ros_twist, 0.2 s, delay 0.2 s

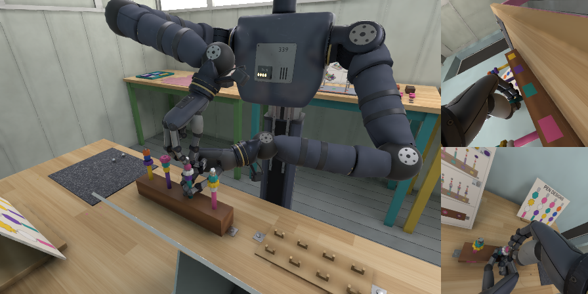R 514 -76 151, 5 5 -100, 88 -48 3, 4, tips 15 38 124, 24 57 125, 6 56 125, -10 40 59, -21 40 53. L 523 -74 66, 96 -11 -25, 12 99 0, 0, tips 15 -39 123, 24 -54 125, 6 -49 125, -10 -43 56, -22 -42 51. Base. Camera 885 204 407, -79 -41 -46, -45 89 -3

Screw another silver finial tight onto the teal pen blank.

right_twist: {linear: {x: -0.003, y: 0.003, z: 0.000}, angular: {x: 0.11, y: 0.08, z: -1.98}}
right_gripper: {position: 0.000}
right_thumb: {thumb_x: 0.000, thumb_y: 0.000, thumb_z: 0.000}
right_index: {index_x: 0.000, index_y: 0.000, index_z: 0.000}
right_middle: {middle_x: 0.000, middle_y: 0.000, middle_z: 0.000}
right_ring: {ring_x: 0.000, ring_y: 0.000, ring_z: 0.000}
right_little: {little_x: -0.002, little_y: 0.004, little_z: -0.005}
left_twist: {linear: {x: 0.000, y: 0.000, z: 0.000}, angular: {x: 0.00, y: 0.00, z: 0.00}}
left_gripper: {position: 0.000}
left_thumb: {thumb_x: 0.000, thumb_y: 0.000, thumb_z: 0.000}
left_index: {index_x: 0.000, index_y: 0.000, index_z: 0.000}
left_middle: {middle_x: 0.000, middle_y: 0.000, middle_z: 0.000}
left_ring: {ring_x: 0.000, ring_y: 0.000, ring_z: 0.000}
left_little: {little_x: 0.000, little_y: 0.000, little_z: 0.000}
cmd_vel: {linear: {x: 0.000, y: 0.000}, angular: {z: 0.00}}
